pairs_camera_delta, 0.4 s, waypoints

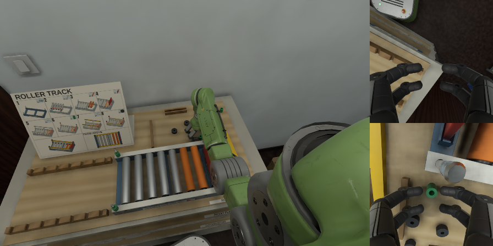R 69 61 897, 0 62 79, -91 32 -25, 27, tips 19 -21 130, 18 22 130, -18 22 131, -18 -22 130. L -606 363 494, 0 62 79, -78 49 -39, 32, tips 19 24 131, 18 -23 131, -18 -24 131, -18 24 130. Base. Head -26 52. Camera 1644, 0 -62 -79

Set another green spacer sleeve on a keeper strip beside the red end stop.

R: position x=+0 y=+0 z=+2 grip=-11 thumb thumb_x=+0 thumb_y=+4 thumb_z=+0 index index_x=+0 index_y=-8 index_z=+0 middle middle_x=+0 middle_y=-8 middle_z=+0 ring ring_x=+0 ring_y=+8 ring_z=+0 | L: position x=+0 y=+0 z=+0 grip=+1 thumb thumb_x=+0 thumb_y=+0 thumb_z=+0 index index_x=+0 index_y=+0 index_z=+0 middle middle_x=+0 middle_y=+0 middle_z=+0 ring ring_x=+0 ring_y=+0 ring_z=+0 | base forward=+0 left=+0 turn_left=+0.0 | head pan=+0.2 tilt=+0.0
